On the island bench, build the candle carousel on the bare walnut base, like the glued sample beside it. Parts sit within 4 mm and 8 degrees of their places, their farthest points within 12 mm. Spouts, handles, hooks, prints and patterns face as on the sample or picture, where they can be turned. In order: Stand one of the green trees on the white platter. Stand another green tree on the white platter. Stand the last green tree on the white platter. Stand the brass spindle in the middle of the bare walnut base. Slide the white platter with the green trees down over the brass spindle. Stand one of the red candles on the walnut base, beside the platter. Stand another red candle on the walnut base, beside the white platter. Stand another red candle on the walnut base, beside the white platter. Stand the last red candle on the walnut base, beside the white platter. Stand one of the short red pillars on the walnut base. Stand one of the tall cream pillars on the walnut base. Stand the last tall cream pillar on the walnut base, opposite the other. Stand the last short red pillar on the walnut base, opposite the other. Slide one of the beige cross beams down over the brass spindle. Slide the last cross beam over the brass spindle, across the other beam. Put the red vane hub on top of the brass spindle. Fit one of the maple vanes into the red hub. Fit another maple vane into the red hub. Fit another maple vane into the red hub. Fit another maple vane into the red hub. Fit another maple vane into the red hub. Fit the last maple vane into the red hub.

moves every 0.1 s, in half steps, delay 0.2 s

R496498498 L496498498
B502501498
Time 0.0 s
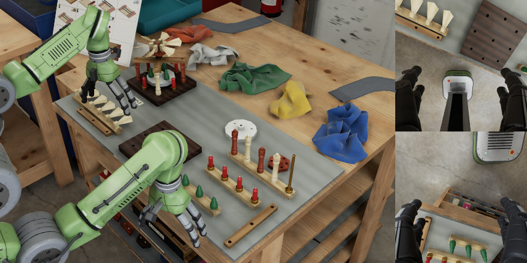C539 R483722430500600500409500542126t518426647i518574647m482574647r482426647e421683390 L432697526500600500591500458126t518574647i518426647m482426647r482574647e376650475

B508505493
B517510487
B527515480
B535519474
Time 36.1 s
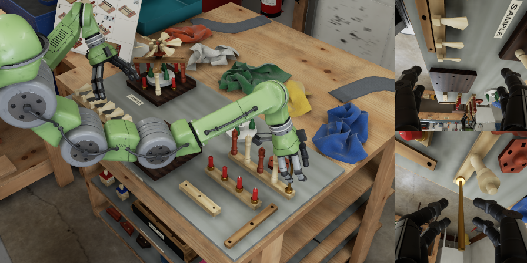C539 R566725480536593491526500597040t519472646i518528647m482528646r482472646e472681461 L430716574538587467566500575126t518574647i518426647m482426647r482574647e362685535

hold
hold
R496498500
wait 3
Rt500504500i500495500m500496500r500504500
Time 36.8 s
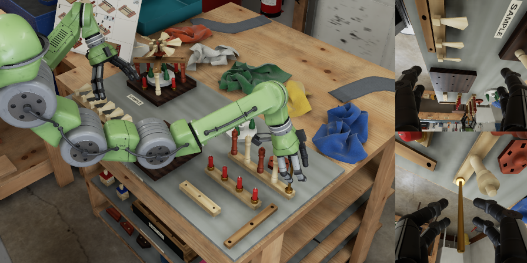C539 R566725480536593491525500597040t519472646i518528647m482528646r482472646e471681461 L430716574538587467566500575126t518574647i518426647m482426647r482574647e362685535

hold
Rt500504500i500495500m500496500
Rt500504500i500495500m500496500r500504500
Rt500504500i500495500m500496500r500504500
Rt500504500i500495500m500496500r500504500
Rt500504500i500495500m500496500r500504500
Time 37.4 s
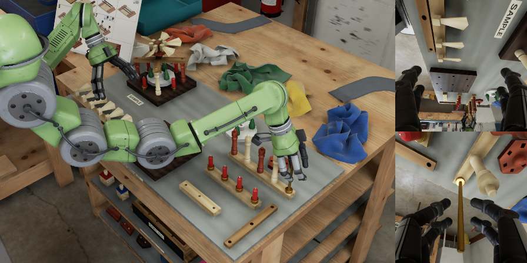C539 R566725480536593491525500597030t519476646i518523647m482524646r482476646e471681461 L430716574538587467566500575126t518574647i518426647m482426647r482574647e362685535

Rt500504500i500495500m500496500r500504500
Rt500504500i500495500m500496500r500504500
Rt500504500i500495500m500496500r500504500
Rt500504500i500495500m500496500r500504500
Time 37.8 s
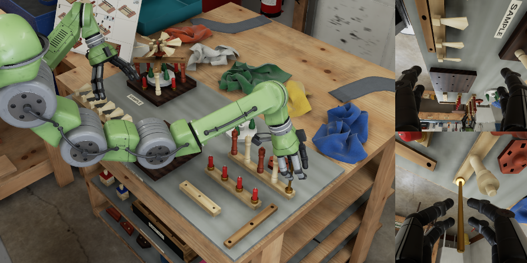C539 R566725480536593491525500597018t519482646i518516647m482519646r482482646e471681461 L430716574538587467566500575126t518574647i518426647m482426647r482574647e362685535

Rt500504500i500495500m500496500r500504500
Rt500504500i500495500m500496500r500504500
Rt500504500i500495500m500496500r500504500
Rt500504500i500498500m500496500r500504500
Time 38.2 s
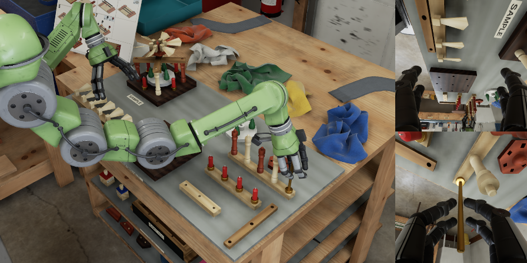C539 R566725480536593491525500597008t519487646i518511647m482514646r482486646e471681461 L430716574538587467566500575126t518574647i518426647m482426647r482574647e362685535

Rt500499500i500500499m500496500r500504500
Ri500500499m500496500r500504500
Rm500496500r500504500
Rm500496500r500504500
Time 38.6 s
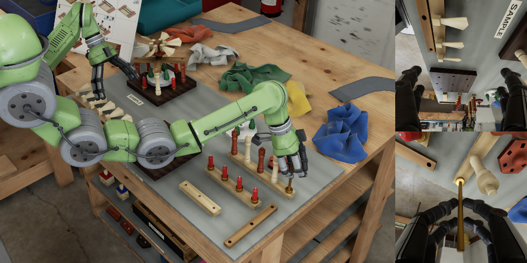C539 R566725480536593491525500597006t519489647i518510647m482510646r482490646e471681461 L430716574538587467566500575126t518574647i518426647m482426647r482574647e362685535

Rt500501500m500499500r500501500
Rt500511496i500484493m500485493r500514493
Rt499521490i500471484m500473483r500527483
Rt499526485i500464476m500465475r500534475
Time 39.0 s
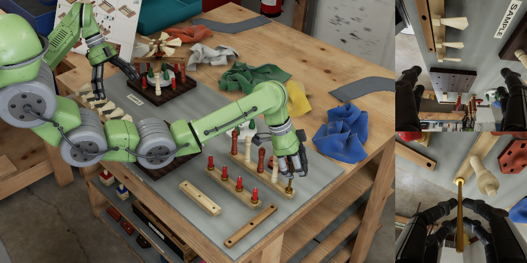C539 R566725480536593491525500597005t519488646i518509646m482506646r482494646e471681461 L430716574538587467566500575126t518574647i518426647m482426647r482574647e362685535

Rm500467477r500533477
R497492501m500467477
R497484501
R498474499t501524486
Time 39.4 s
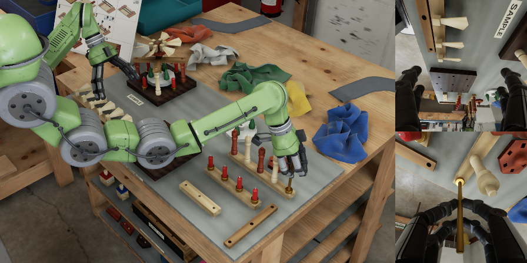C539 R566725480536593491525500597001t518490646i518507646m482505645r482495645e471681461 L430716574538587467566500575126t518574647i518426647m482426647r482574647e362685535

R496468498
R496454498
R493438501500498500500
R487414505500492500500
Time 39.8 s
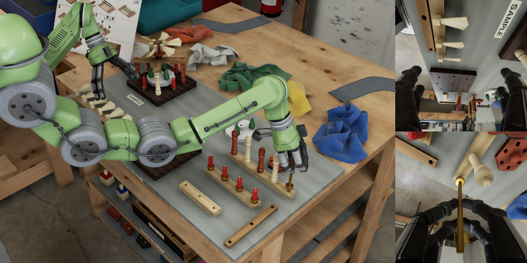C539 R566720480536593491525500597001t519490645i518507646m482505645r482495645e472680461 L430716574538587467566500575126t518574647i518426647m482426647r482574647e362685535

R476398509500488500500
R459392519500484500500
R438398532500482500500
R418418543499480502500
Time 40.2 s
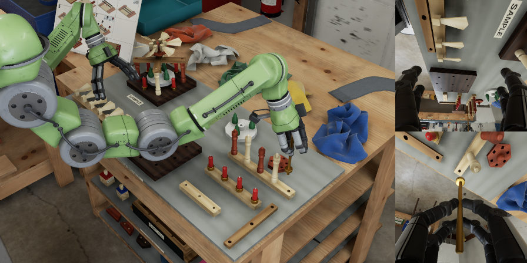C539 R563702482537593493519499598001t519490645i518507646m482505645r482495645e473675462 L430716574538587467566500575126t518574647i518426647m482426647r482574647e362685535

R401440551499478502500
R393464555499478502500
R389482558499478502500
R387498559499480502500
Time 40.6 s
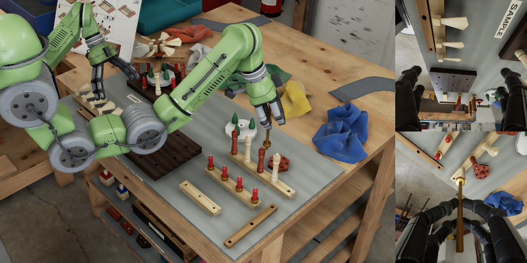C539 R546687491538592499505499600001t519490645i518507646m482505645r482495645e466672464 L430716574538587467566500575126t518574647i518426647m482426647r482574647e362685535

R387510559499480502500
R389518558499478502500
R389524558499478502500
R390530556499478502500
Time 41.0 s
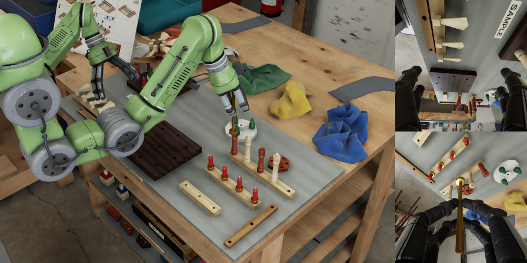C539 R523687503538592504490500599001t519490645i518507646m482505645r482495645e451676466 L429716574538587467566500575126t518574647i518426647m482426647r482574647e362685535

R390536556499478502500
R393540555501478503500
R393544554501480503500
R396550553499478502500
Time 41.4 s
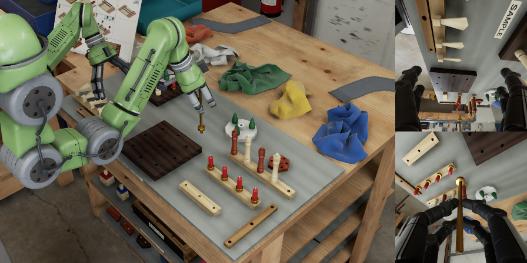C539 R501693515537592510475500597001t519490645i518507646m482505645r482495645e437682465 L429716574538587467566500575126t518574647i518426647m482426647r482574647e362685535

R401552551499478502500
R410554546499480502500
R424554539499482502500
R444552528501486503500
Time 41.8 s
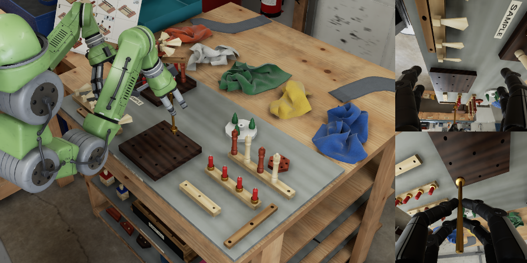C539 R480703526535592515461500592001t519490645i518507646m482505645r482495645e427690463 L429716574538587467566500575126t518574647i518426647m482426647r482574647e362685535

R464550517501490503500
R482542507
R493530501
R499514497
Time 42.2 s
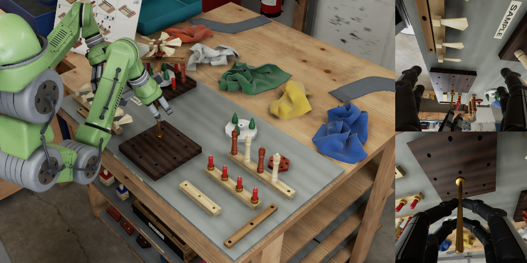C539 R470715532533593518452500588001t519490645i518507646m482505645r482495645e422697460 L429716574538587467566500575126t518574647i518426647m482426647r482574647e362685535

R499504497
hold
hold
R499498497
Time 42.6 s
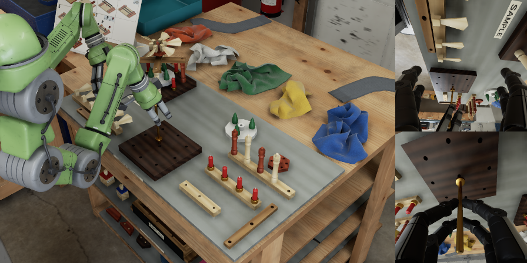C539 R469717532533593518452500588001t519490645i518507646m482505645r482495645e422698460 L429716574538587467566500575126t518574647i518426647m482426647r482574647e362685535

hold
R500500496
R502500496
hold
R499498497
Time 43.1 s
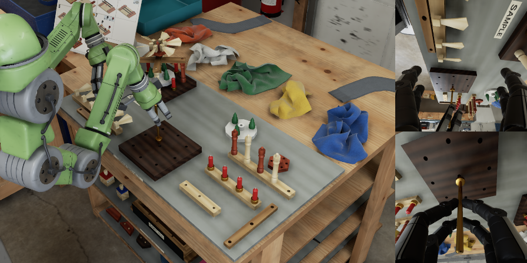C539 R470717531533593518452500588001t519490645i518507646m482505645r482495645e422699460 L429716574538587467566500575126t518574647i518426647m482426647r482574647e362685535

hold
hold
R499500497
R498502495499500497500
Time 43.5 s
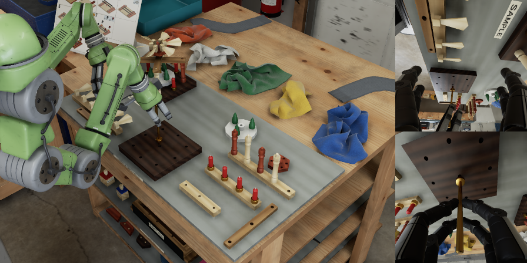C539 R470717531533593518452500588001t519490645i518507646m482505645r482495645e422699460 L429716574538587467566500575126t518574647i518426647m482426647r482574647e362685535

R498504495
R497506497
R498508499
R498510499
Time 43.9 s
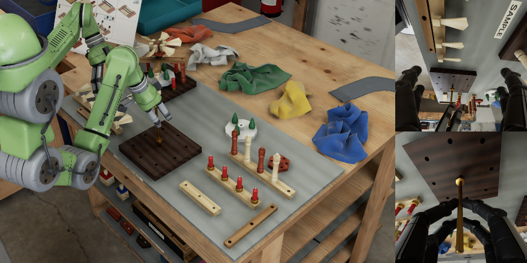C539 R470718531534593517452501588001t519490645i518507646m482505645r482495645e422699459 L429716574538587467566500575126t518574647i518426647m482426647r482574647e362685535

R499510497
R499510497
R499508497
R499510497
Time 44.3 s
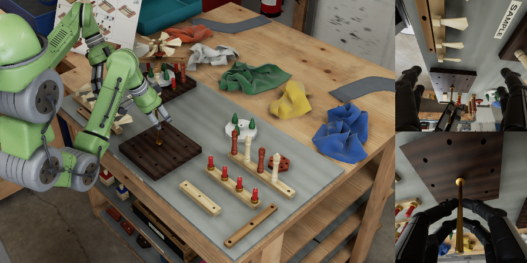C539 R470721531534593517452501588001t519490645i518507646m482505645r482495645e421700458 L429716574538587467566500575126t518574647i518426647m482426647r482574647e362685535

R499510497
R499510497
R498506499
hold
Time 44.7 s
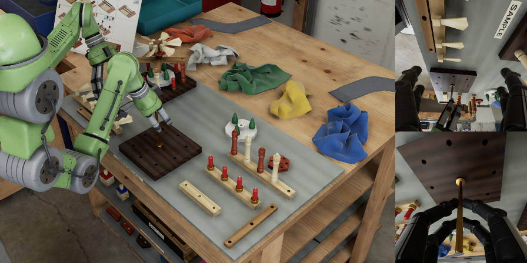C539 R470723531534593517452501588001t519490645i518507646m482505645r482495645e421701458 L429716574538587467566500575126t518574647i518426647m482426647r482574647e362685535

hold
Rt499523487i501467478m500469478r500531479
R499500497t499511495i501483492m500484492r500516492
R499498497t501500500i500499500m500499500r500501500
R499498497t501499500i500501500m500501500r500499500
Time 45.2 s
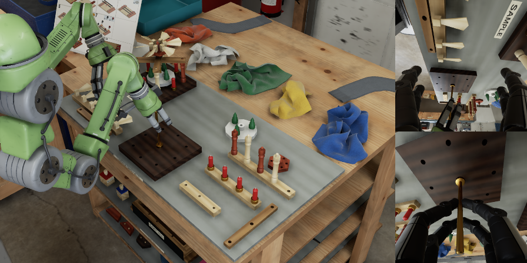C539 R469723531534593517452501588001t519490645i518507646m482505645r482495645e421701458 L429716574538587467566500575126t518574647i518426647m482426647r482574647e362685535

Rt500499500i500501500m500501500r500499500
Rt500499499i500502499m500501499r500499499
R499498497t500497499i500503499m500502499r500498499
R499494497t500489500i500511500m500512500r500489500
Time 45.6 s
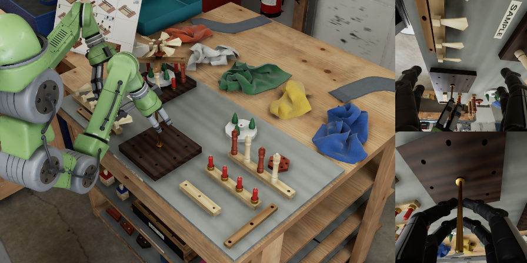C539 R469723531534593517452501588006t519488646i518510646m482507646r482493646e421701458 L429716574538587467566500575126t518574647i518426647m482426647r482574647e362685535

R499486497t499484501i500516501m500518501r500482501
R498468499t499481501i500520501m500522501r500478501
R502452501501500498500t499482501i500520501m500522501r500478501
R524454506502500496500t500482500i500519500m500521500r500479500
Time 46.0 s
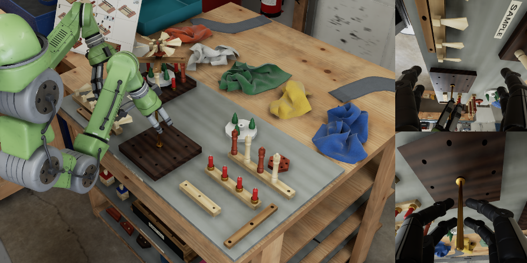C539 R469721531534593517452501588029t519476646i518521646m482519646r482481646e421700458 L429716574538587467566500575126t518574647i518426647m482426647r482574647e362685535

R548468515502498496500t500482500i500519500m500521500r500480500
R576484525505498493500t500481500i500519500m500520500r500480500
R597494532507498490500t500481500i500520500m500520500r500480500
R609502535508498486500t500481500i500519500m500519500r500480500
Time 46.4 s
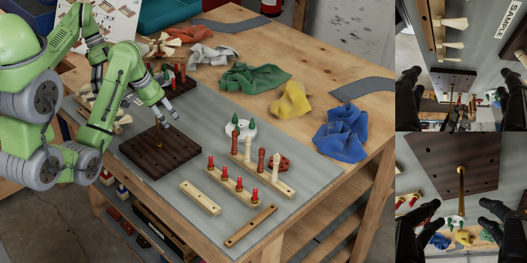C539 R474714532535592518452501588069t518456647i518541647m482541647r482460646e424697462 L429716574538587467566500575126t518574647i518426647m482426647r482574647e362685535

R613506537508496486500t500486500i500518499m500517500r500482500
R611512536508496486500
R611516536508498486500t500496500
R608526537510498487500i500502500r500499500
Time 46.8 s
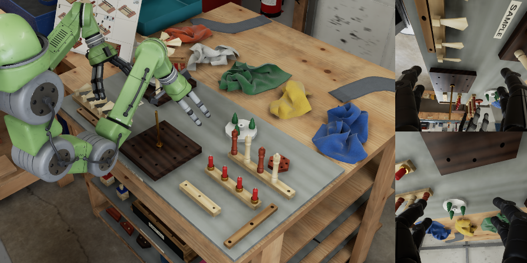C539 R496714540541588523450501587115t518433647i518564647m482564647r482436647e433697470 L429716574538587467566500575126t518574647i518426647m482426647r482574647e362685535

R607534536511496485500t500500499
R597546532511496485500t500501500
R585556526511498485500
R564564519508498486500
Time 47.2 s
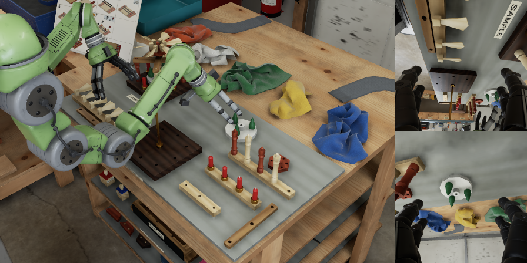C539 R519719549548583528449500586125t518429647i518570646m482570647r482430647e443695476 L429716574538587467566500575126t518574647i518426647m482426647r482574647e362685535

R540566513508496486500
R519560506507496488500
R506550501508498492500
R500530500
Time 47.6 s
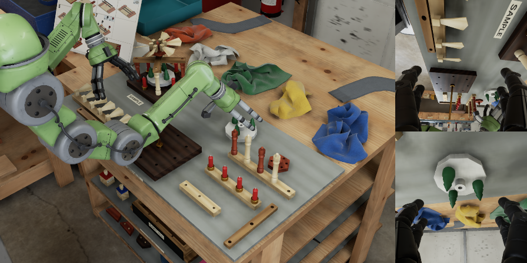C539 R534731554554577534447501585124t518430647i518570647m482570647r482430647e447695477 L430716574538587467566500575126t518574647i518426647m482426647r482574647e362685535

R498512499
hold
hold
R497508497498500499500e501512503
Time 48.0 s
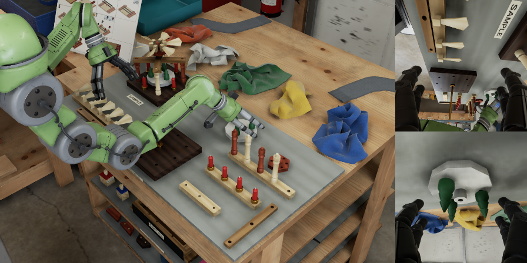C539 R535738554557574536446500584124t518430647i518570647m482570647r482430647e446697475 L429716574538587467566500575126t518574647i518426647m482426647r482574647e362685535

R497518497498502499500
R497524497
R498518499500500500500
R497518497
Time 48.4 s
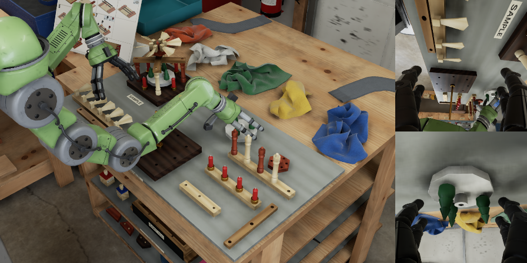C539 R535741554557574535447501585124t518430647i518570647m482570647r482430647e446699475 L429716574538587467566500575126t518574647i518426647m482426647r482574647e362686535

R499510497
hold
hold
hold
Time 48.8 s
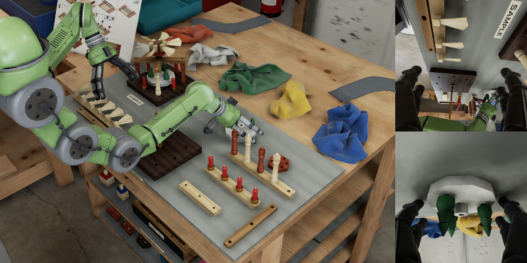C539 R534744554557574535447501585124t518430647i518570647m482570647r482430647e446699475 L429716574538587467566500575126t518574647i518426647m482426647r482574647e362686535

Rt500505501i500493501
Rt500509502i500489503
Ri500487503
Rt500508501i500484503
Rt500506500i500484503
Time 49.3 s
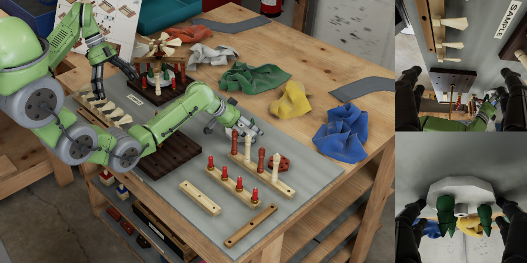C539 R534744554557574536447500585113t518436648i518565648m482570647r482430647e446699475 L429716574538587467566500575126t518574647i518426647m482426647r482574647e362686535

Rt500505500i500484502
Rt500505500i500485502
Rt500506500i500486501
Rt500507500
Rt500508500
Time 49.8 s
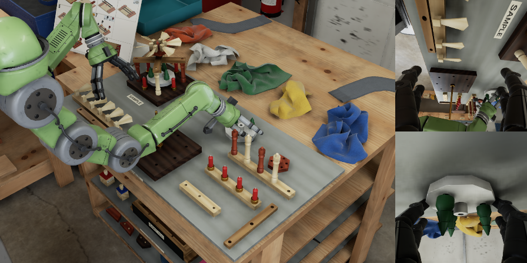C539 R534744554556574536447500585100t518442648i518558649m482570647r482430647e446699475 L429716574538587467566500575126t518574647i518426647m482426647r482574647e362686535

Rt500510500
Rt500511501
hold
R501496498
R500492500i500485502
R500484500i500484502
R498478499
R496482498
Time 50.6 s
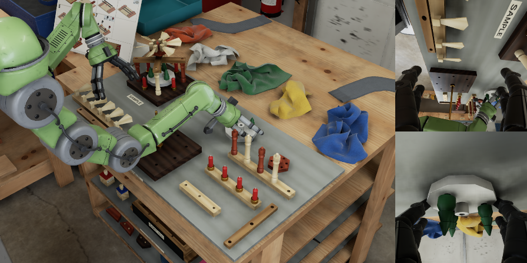C539 R535744554556575535447500585099t518444648i518559649m482570647r482430647e446699475 L429716574538587467566500575126t518574647i518426647m482426647r482574647e362686535

hold
R499496497
hold
hold
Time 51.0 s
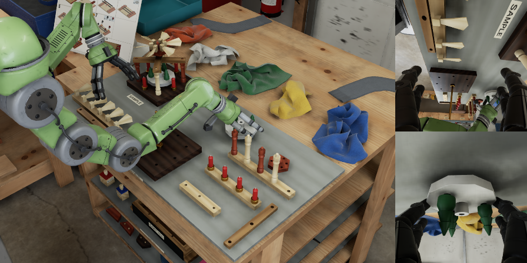C539 R535741554557574535447501585099t518443648i518559649m482570647r482430647e446699475 L429716574538587467566500575126t518574647i518426647m482426647r482574647e362686535

R498488499e502490501 L499488497e503490503
R498470499e502472501 L499472497e503474503
R498454499e502456501 L498456499e503458503
R497446497e502450501 L496448498e503450503
R497448497e502452501 L496448498e503450503
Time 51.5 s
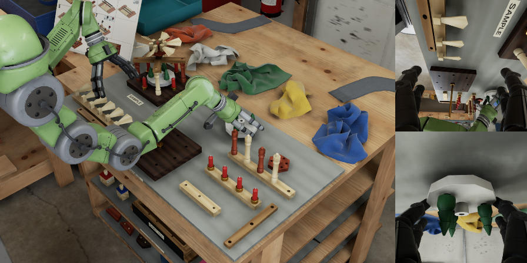C539 R535738554557574535447500585099t518443648i518559649m482570647r482430647e446697475 L430714574538587467566500575126t518574647i518426647m482426647r482574647e362684535

R499456497e504454502 L499456497e501456503
R498472499e504464502 L499472497e501470503
hold
R498498499
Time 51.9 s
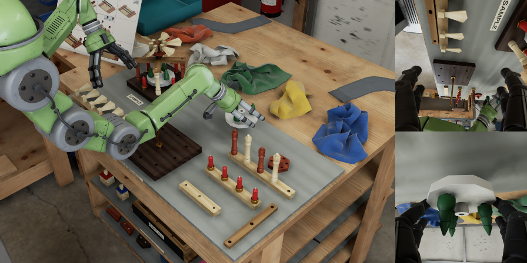C539 R535727554557574535447501585099t518443648i518559649m482570647r482430647e446685475 L429703574538587467566500575126t518574647i518426647m482426647r482574647e362672535

hold
hold
hold
R493468495502506501500 L501518498
